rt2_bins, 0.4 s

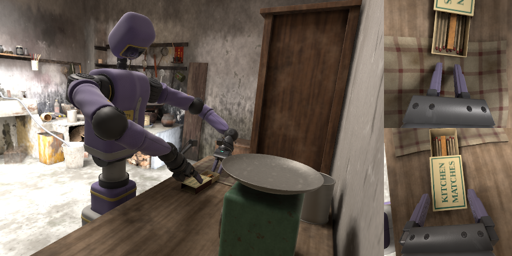R 331 68 47, 15 69 -70, 99 -10 11, 68. L 353 253 26, -6 -61 -79, -99 11 0, 20. Camera 711 -637 396, -48 86 -20, 87 49 6

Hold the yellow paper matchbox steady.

0 131 127 120 129 132 128 1 128 128 128 128 128 128 180
